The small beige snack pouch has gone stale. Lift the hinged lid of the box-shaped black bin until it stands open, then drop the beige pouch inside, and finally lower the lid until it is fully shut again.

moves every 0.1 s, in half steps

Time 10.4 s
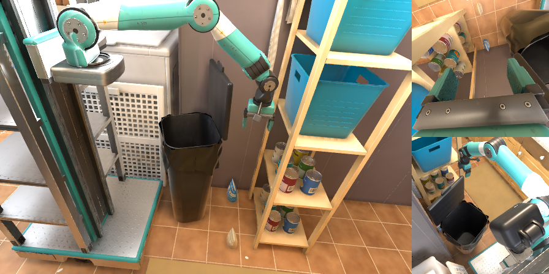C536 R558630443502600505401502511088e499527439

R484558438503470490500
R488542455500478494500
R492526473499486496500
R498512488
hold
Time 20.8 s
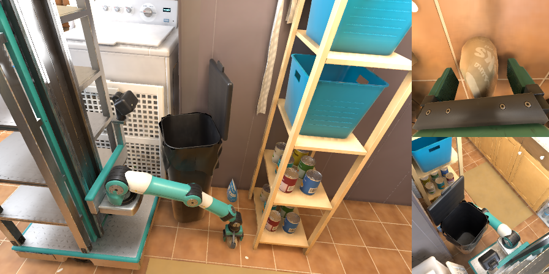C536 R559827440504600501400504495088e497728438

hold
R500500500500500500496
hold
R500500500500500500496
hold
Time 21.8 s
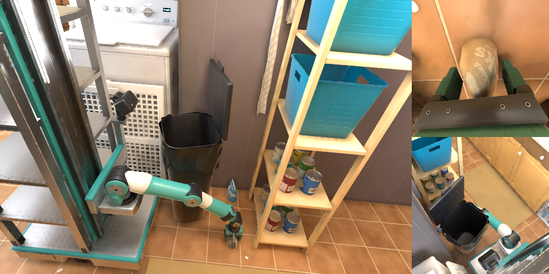C536 R559827440504600501400504495068e497728438

hold
R500500500500500500496
hold
R500500500500500500496
hold
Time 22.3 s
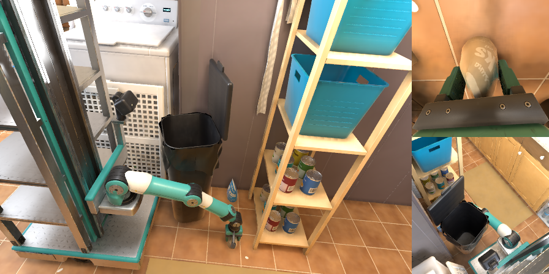C536 R559827440504600501400504495060e497728438

R500500500500500500496
hold
R500500500498500501496
hold
R500500500500500500496
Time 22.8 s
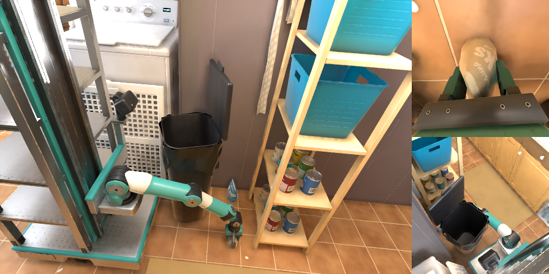C536 R559827440504600500400504495052e497728438

hold
R500500500500500500496
hold
R500496500500500500496
R500486500
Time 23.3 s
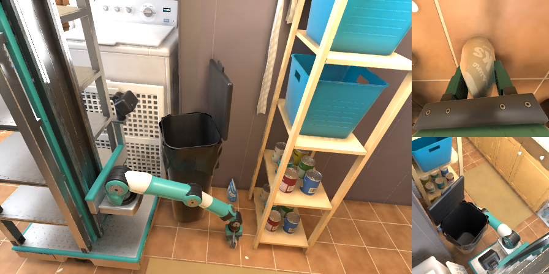C536 R559827440504600500400504495046e497728438

R501470497502500499496
R503448490504500499500
R502436482506500500496
R504442475507500502500
R502460476508500504496
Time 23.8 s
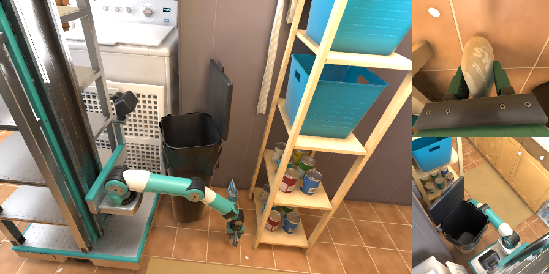C536 R560814436503600505400504496042e500713435

R501478485505498502506
R501494496502498499506
R500500500500500500506
R500498500500502500506
R502498499500500500506
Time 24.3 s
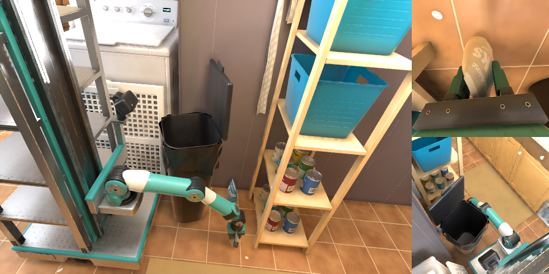C536 R560812435503600506400503496040e500710432

R502500499500500500506
R500500500
R500498500500500500506
R500494500
R500488500500500500506e499488498
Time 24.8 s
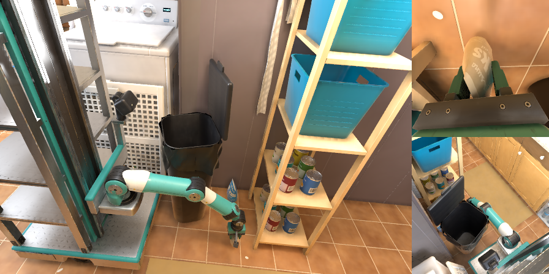C536 R560811435503600507400503495038e500710432

R500480500e500480500
R500474500e499474498
R500466500500500500506e500466500
R500456500e500456500
R500452500e501452502
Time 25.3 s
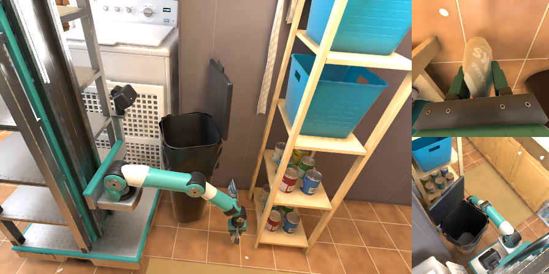C536 R560803435503600507400503495038e500702432

R500450500e500450500
R500450500e500450500
R500452500e500452500
R500462500e500462500
R500472500e499472498
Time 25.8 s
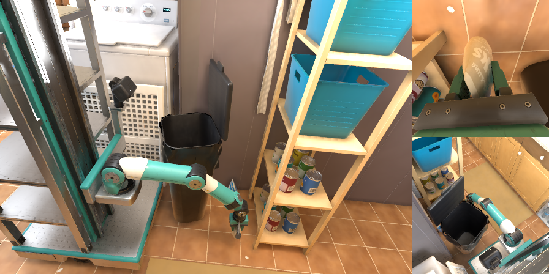C536 R560790435503600507400503495038e500689432

R500472500e497472499
R500458500e500458500
R498458501e500456500
R500462500e500462500
R500462500e500462500
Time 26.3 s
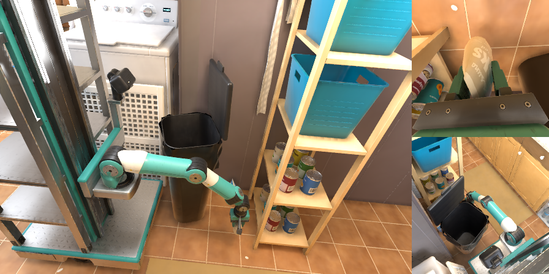C536 R560780435503600507400503495038e500679432

R500464500e500464500
R500466500e499466498
R500464500e500464500
R500466500e500466500
R500470500e499470498
